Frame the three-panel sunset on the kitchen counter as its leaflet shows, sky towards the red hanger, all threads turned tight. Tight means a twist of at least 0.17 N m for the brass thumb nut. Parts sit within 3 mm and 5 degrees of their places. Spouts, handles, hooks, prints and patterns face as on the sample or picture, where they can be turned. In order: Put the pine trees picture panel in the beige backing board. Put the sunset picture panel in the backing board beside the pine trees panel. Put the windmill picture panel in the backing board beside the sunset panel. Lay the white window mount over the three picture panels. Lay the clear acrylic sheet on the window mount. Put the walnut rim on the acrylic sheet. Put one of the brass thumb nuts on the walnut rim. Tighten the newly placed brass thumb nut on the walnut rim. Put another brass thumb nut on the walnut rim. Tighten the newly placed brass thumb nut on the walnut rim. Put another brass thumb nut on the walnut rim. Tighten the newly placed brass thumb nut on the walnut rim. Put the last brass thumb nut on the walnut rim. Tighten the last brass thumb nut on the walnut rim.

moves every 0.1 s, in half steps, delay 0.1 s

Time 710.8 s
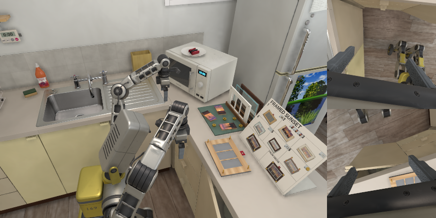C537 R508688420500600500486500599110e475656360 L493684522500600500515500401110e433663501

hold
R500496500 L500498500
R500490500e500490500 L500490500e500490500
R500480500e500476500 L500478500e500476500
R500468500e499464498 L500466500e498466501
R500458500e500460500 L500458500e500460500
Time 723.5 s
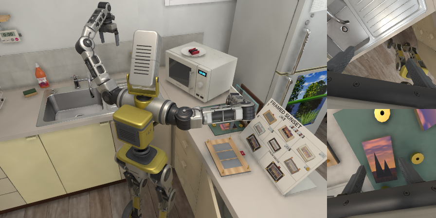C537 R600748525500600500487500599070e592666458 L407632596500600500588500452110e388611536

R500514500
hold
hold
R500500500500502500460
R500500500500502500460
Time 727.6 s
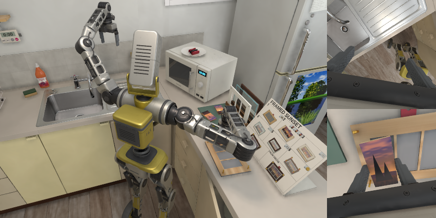C537 R581739480500600500525500403055e578679409 L407632596500600500588500452110e387611536

R499504494500510500500
hold
hold
R500512500497498497500
R500524500494498496500
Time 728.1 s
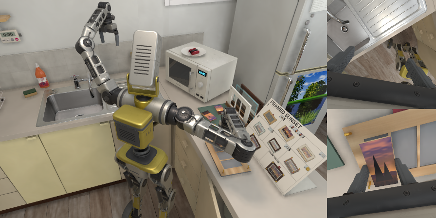C537 R581740479500600500518500402055e576679407 L407632596500600500588500452110e388611536

R502532499493500494500
R502532499495500493500
R500526500
R500518500
R500510500
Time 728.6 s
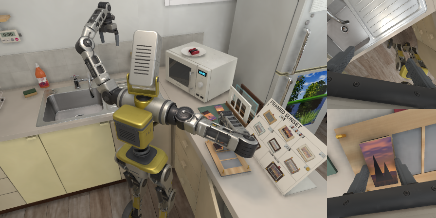C537 R581748479504600495518495402055e580676411 L407632596500600500588500452110e388611536

R499504503
R497502503
hold
R496500502501500502500
R496500502
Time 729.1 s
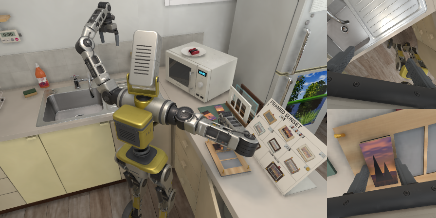C537 R581749479504600495518495402055e580676412 L407632596500600500588500452110e388611536

R498502501504500505500
R498504501507500506500
R500504500506500504500
R500504500503500503510
R500502500503500501508
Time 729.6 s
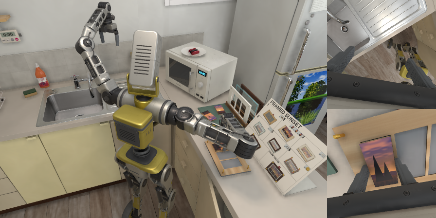C537 R580750479501600500519499402055e579677410 L407632596500600500588500452110e388611536

hold
R500500500500500500500
hold
hold
R500496500
R500490500
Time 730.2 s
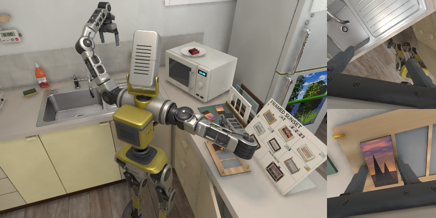C537 R580750479500600500519500402063e578677409 L407632596500600500588500452110e388611536

R501480502
R502472506500498500507
R504464520500490500500
R507460536500482500500
R512460558500470500500
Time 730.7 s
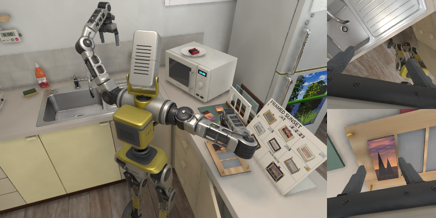C537 R581743482500600500523500403070e579677410 L407632596500600500588500452110e388611536

R518462577500460500500
R523470594500452500500
R528478606500446500500
R533488612500444500500
R533496612500442500500
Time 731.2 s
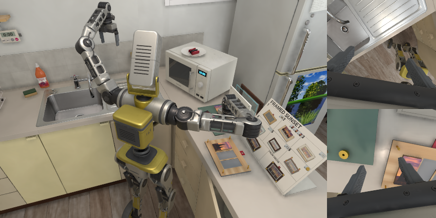C537 R587735506500600500562500421070e589668432 L407632596500600500588500452110e388611535

R531504613500442500500
R531508613500442500500e498484616
R528512614502444499500
R523512614502446499500
R518514612502448499500
